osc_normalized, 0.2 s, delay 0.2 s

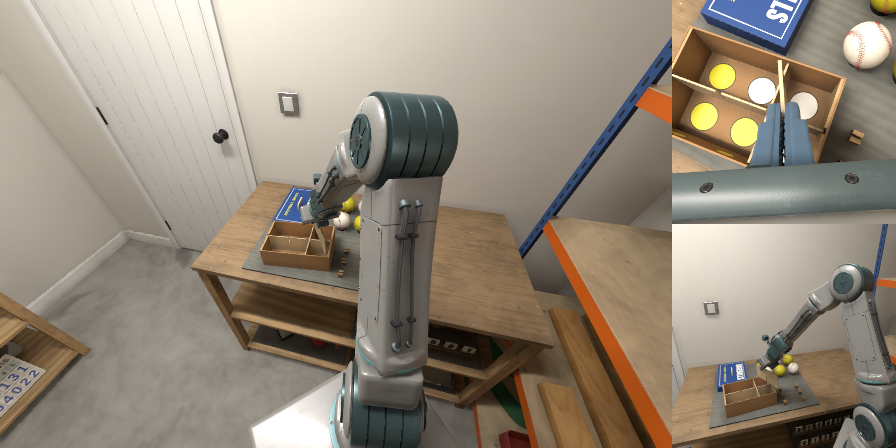R 587 -126 207, 61 -12 -78, -18 -98 1, 2. Base. Head -28 42. Camera -3 111 757, 66 -34 -67, -46 -89 0

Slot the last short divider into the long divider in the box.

[0.191, 0.119, -0.068, 0.010, -0.014, -0.206, 1.00, 0.000, 0.000, 0.000, 0.000, 0.000]
